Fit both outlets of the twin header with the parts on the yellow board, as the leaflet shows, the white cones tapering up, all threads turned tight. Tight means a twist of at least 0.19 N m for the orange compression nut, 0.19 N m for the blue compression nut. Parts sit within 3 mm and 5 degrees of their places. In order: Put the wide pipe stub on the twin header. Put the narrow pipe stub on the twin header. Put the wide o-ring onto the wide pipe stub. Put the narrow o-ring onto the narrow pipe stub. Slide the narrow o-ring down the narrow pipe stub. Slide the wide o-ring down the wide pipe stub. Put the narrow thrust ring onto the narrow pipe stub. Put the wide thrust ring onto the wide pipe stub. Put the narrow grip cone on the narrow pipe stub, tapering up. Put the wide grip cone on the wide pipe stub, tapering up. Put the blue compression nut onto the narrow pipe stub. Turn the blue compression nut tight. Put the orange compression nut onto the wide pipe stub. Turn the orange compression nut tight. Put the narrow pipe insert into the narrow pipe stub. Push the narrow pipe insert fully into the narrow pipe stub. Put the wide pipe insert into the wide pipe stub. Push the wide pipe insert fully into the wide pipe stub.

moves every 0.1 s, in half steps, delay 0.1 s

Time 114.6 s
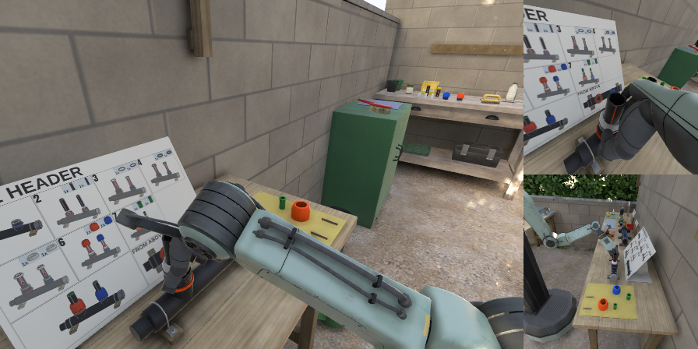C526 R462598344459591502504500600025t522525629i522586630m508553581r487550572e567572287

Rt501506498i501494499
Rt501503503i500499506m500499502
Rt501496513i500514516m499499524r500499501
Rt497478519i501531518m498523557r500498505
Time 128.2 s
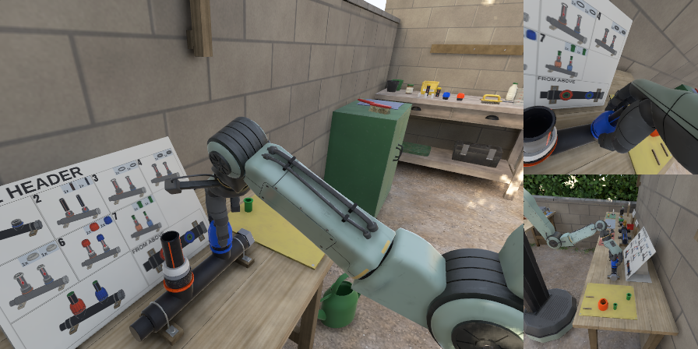C526 R479594369499600500480500598044t519523649i531586650m508586650r486552567e560566300

R500502500500566497500
R500500500500534497500
R500500500
R500500500500500500500
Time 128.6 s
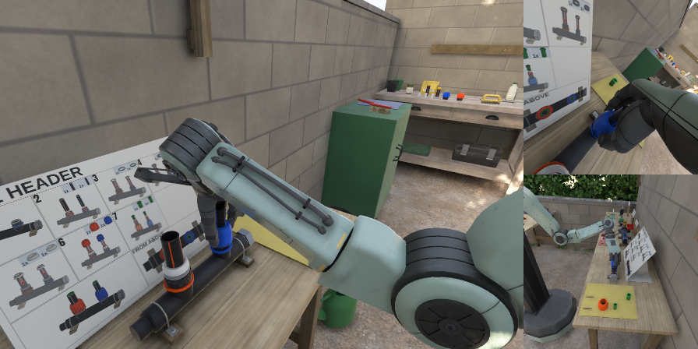C526 R479594369500600500525500597044t520523649i531586650m508586650r486552567e550561301

hold
hold
R500500500500496500500t501508499i499495499m500497499
R500500500500490500500t500501500i500499500m500499500
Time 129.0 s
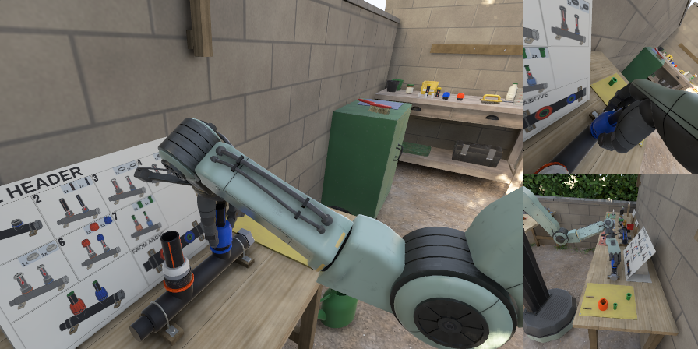C526 R479594369500600500525500597044t520523649i531586650m508586650r486552567e550561301

R500500500500482500500t500499500i500501500m500501500
R500502500500474500500
R498502501500458500500t500499500i500501500m500501500
R498500501500442500500i500501500m500501500
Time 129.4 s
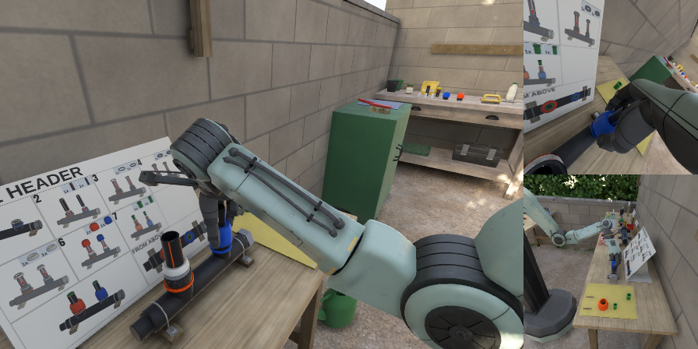C526 R479595369500600500508500600048t521521649i531588650m508587650r486552567e553563301

R500500500498432501500t499497500i500504500m500504500
R502500499498428501500t499497500i500503500
R501500502501428502500t500498500
R500500500501430502500t500501500i500502500m500502500r500498505
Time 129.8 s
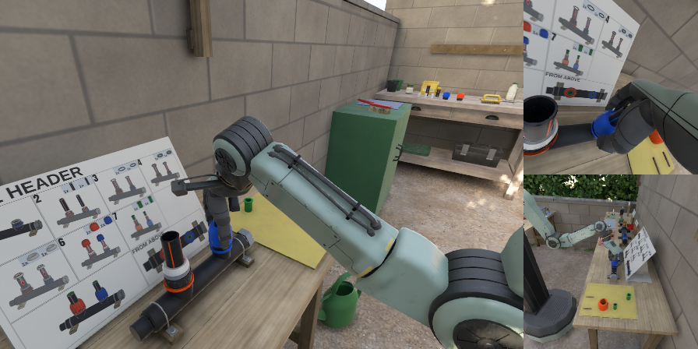C526 R479595369501600500458501591054t520518649i531591650m508591650r486552567e562567300

R500500500498430501500i500501500r501497508
R500500500498428501500t499502500r501497508
R500498500498428501500r500499506
R500498503498430501500r500499505
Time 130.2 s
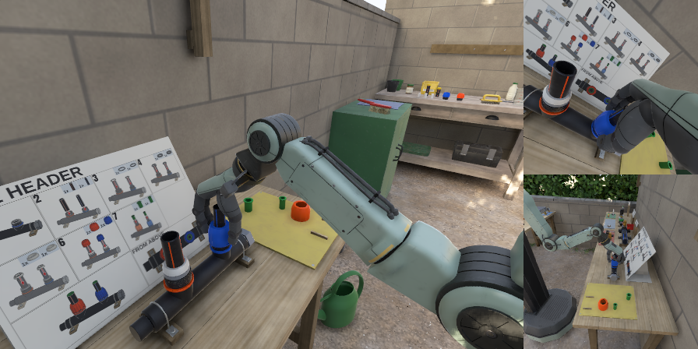C526 R479595369501600500417501556054t520519649i531592650m508592650r487549575e567568303

R500500503498430501500
R500500500498428501500
R500500500498426501500
R500500500497424500500
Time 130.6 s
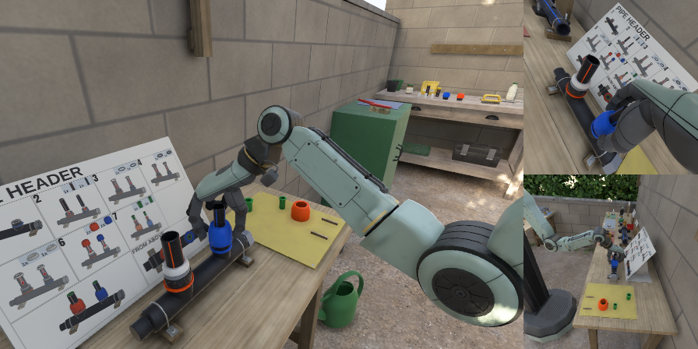C526 R478595369500600501400500505054t519520649i531592650m508592650r487548579e566565312

R500498500497422500500
R500498500498422501500
R500500500499422498500
R500500500499422498500
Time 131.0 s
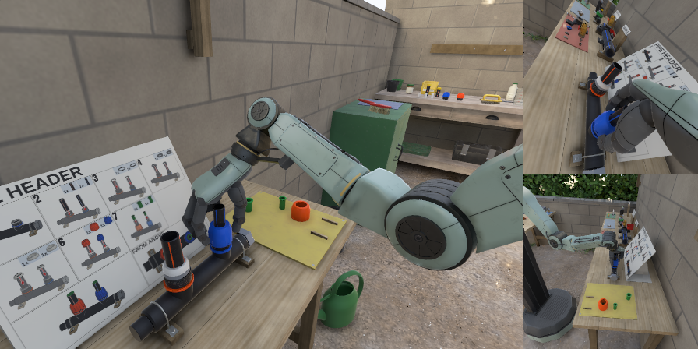C526 R479595369500600500415500448054t519520649i531592650m508592650r487548579e559556324

R500498500499424498500
R502498499500430500500
R499498498500436500500
R500498497500458500500
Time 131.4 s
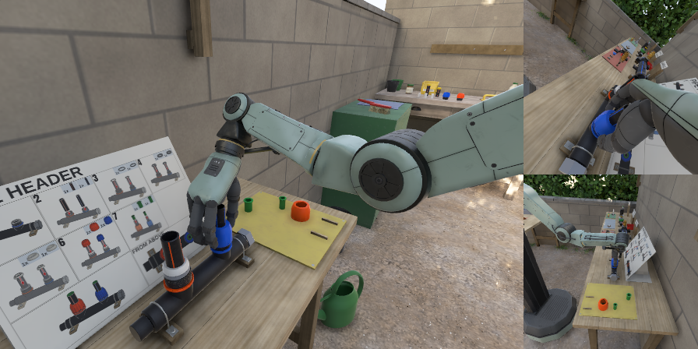C526 R479595368500600500455500411053t519520649i531592650m508592650r487548579e547542334

R500496500500484500500
hold
hold
R500502500500504500500t500502500i500498500m500498500
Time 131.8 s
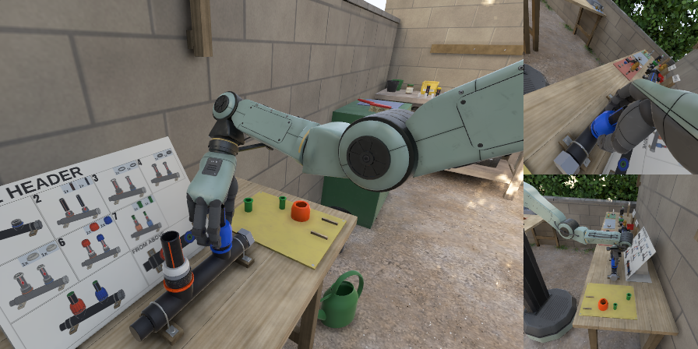C526 R479594368500600500467500406054t519520649i531592650m508592650r487548579e543535337

R500502500500508500500t500505500i500495500m500495500
R500500500500518500500t500506500i500494500m500494500
R500498500500528500500t500501500i500494500m500495500
R502500499500542500500t500501500i499499500m500499500
